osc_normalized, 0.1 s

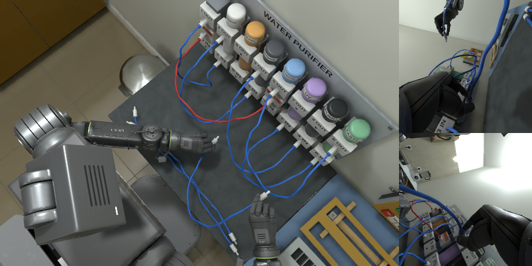R 351 -229 309, 70 50 -51, 11 64 76, 4, tips 13 27 104, 13 50 106, 5 38 52, -8 36 47, -18 35 43. L 396 0 108, 72 -30 -63, -20 77 -60, 4, tips 14 -27 104, 14 -50 105, 5 -38 52, -9 -36 47, -18 -35 43. Base. Camera 183 -177 1286, 17 19 -97, 74 -67 0

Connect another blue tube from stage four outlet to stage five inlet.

[0.143, 0.024, 0.008, 0.016, -0.004, 0.037, 1.00, 0.000, 0.000, 0.000, 0.000, 0.000, 0.000, 0.000, 0.000, 0.000, 0.000, 0.000, 0.000, 0.000, 0.000, 0.000, 0.126, -0.031, 0.003, -0.007, -0.004, -0.061, 1.00, 0.000, 0.000, 0.000, 0.000, 0.000, 0.000, 0.000, 0.000, 0.000, 0.000, 0.000, 0.000, 0.000, 0.000, 0.000, 0.000, 0.000, 0.000]
